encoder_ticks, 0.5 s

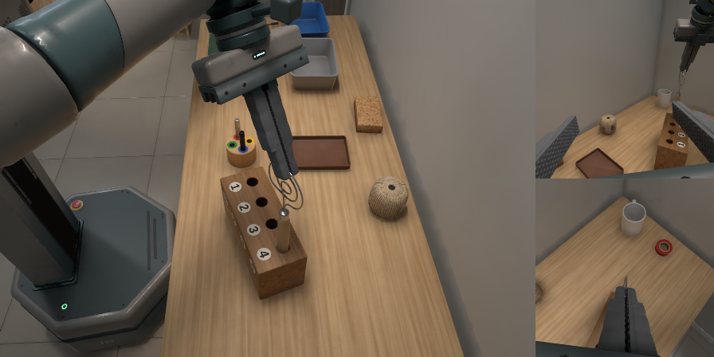R joints 142 57 -124 110 -90 102 -75, 557 -480 323, 21 -45 -87, -90 -44 1, 2. L joints 61 28 -42 137 50 -64 -135, 545 -51 336, 51 -84 -19, -82 -54 19, 128. Torso joints 614. Camera 471 -823 738, 11 62 -78, 98 -19 -1
3667,2694,634,3300,1025,3206,1200,2,2747,2367,1573,3606,2617,1318,510,128,614

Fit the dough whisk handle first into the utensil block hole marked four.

3661,2697,633,3305,1022,3202,1204,0,2746,2367,1573,3606,2617,1318,510,128,614
